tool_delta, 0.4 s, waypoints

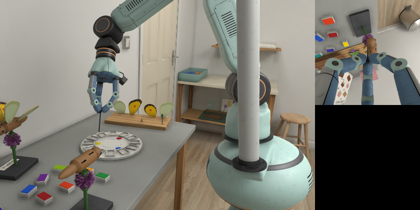R -158 230 724, -1 84 -54, 43 -48 -76, 4, tips 0 -10 146, 10 6 146, -7 4 147. Base. Camera 1299, 1 29 96, 100 -4 0

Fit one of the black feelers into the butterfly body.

R488514534499499497496t500504498i493496496m506496496 B499500500
